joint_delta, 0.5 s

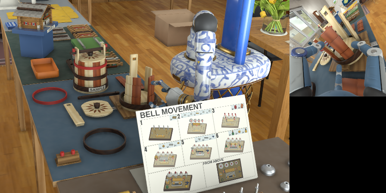R joints -50 69 3 95 -51 96 -31, 388 111 114, 20 -97 -11, -36 3 -93, 85, tips 0 -47 147, 41 24 147, -48 33 146. Torso joints 575. Base. Camera 1337 1449 899, -49 -75 -44, -84 53 4

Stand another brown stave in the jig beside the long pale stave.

R517218487656589294838462t500520500i482490500m516486501 B500500500
